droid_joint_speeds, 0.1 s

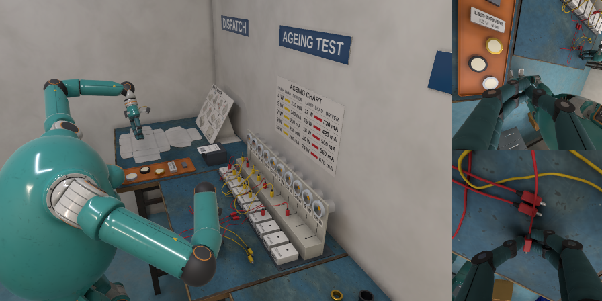R joints 55 60 -49 119 69 -94 126, 385 -222 15, -2 -2 -100, 47 -88 1, 7, tips 0 -11 143, 12 14 145, -12 13 145. L joints 70 113 -62 104 -40 77 -87, 360 395 230, -2 -51 -86, -3 -86 51, 0, tips 0 5 144, 12 -3 146, -12 -3 146. Torso joints 460. Base. Camera 36 -984 824, 44 78 -45, 86 -51 -3

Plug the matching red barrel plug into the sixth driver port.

[0.00, 0.00, 0.00, 0.00, 0.00, 0.00, 0.00, 1.00, 0.000, 0.000, 0.000, 0.000, -0.011, 0.001, 0.000, 0.000, 0.000, 0.00, 0.00, 0.00, 0.00, 0.00, 0.00, 0.00, 1.00, 0.000, 0.000, 0.000, 0.000, 0.000, 0.000, 0.000, 0.000, 0.000, 0.000, 0.000, 0.000, 0.00]
